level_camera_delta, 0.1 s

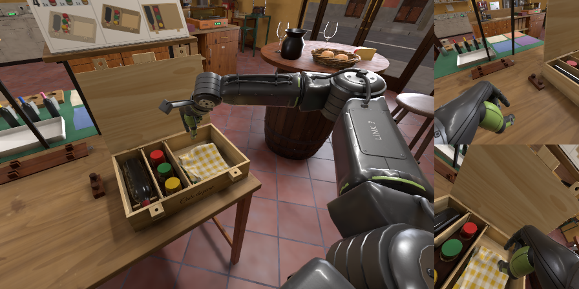R -89 377 511, -2 100 5, -50 -5 87, 13, tips 15 27 125, 16 67 125, 6 43 74, -10 40 66, -22 39 59. L -533 404 210, 48 87 16, 42 -7 -90, 8, tips 15 -30 124, 16 -63 125, 6 -43 74, -10 -40 66, -21 -39 60. Base. Head -33 40. Camera 547, 0 64 76, 100 0 0

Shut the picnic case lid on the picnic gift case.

R489500497500500500501t500499500i499501500m500500500r500500500l500500500 L500500501500500500499t500500500i500500500m500500500r500500500l500500500 B498491500
